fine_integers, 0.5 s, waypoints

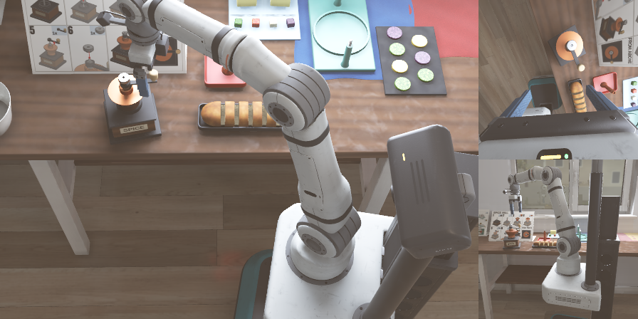R 503 -236 300, -1 0 -100, -2 -100 0, 110. Base. Camera 185 652 1533, 6 -49 -87, -99 -16 2
50321,-23561,29999,-31390,237,92,11000,0,0,0

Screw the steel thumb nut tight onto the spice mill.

done
